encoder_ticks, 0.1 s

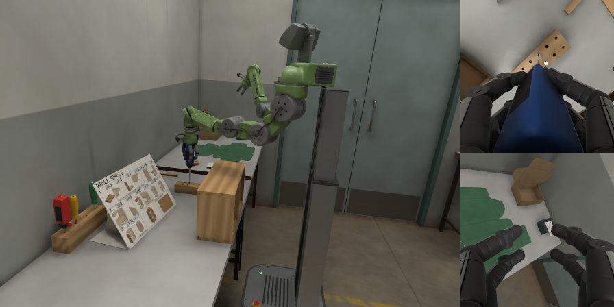R joints 60 35 50 59 34 -108 75, 426 -790 537, 40 -71 -57, -35 -70 62, 35, tips 19 -25 146, 18 26 147, -18 25 147, -18 -25 146. L joints -29 40 37 23 44 -125 -152, 593 -90 209, -1 0 -100, 71 -70 -1, 19, tips 24 16 144, 18 -19 145, -18 -14 144, -18 16 144. Torso joints 750. Base. Camera 94 1440 755, 17 -94 -30, -98 -19 5
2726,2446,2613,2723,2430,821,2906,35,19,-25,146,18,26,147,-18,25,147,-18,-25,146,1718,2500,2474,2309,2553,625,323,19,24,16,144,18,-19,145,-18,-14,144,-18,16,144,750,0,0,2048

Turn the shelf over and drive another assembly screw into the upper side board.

2726,2445,2613,2724,2430,821,2906,35,19,-26,146,18,26,147,-18,26,147,-18,-25,146,1729,2515,2448,2310,2541,642,302,4,20,-15,125,13,27,116,-22,29,105,-23,-27,116,750,0,0,2048
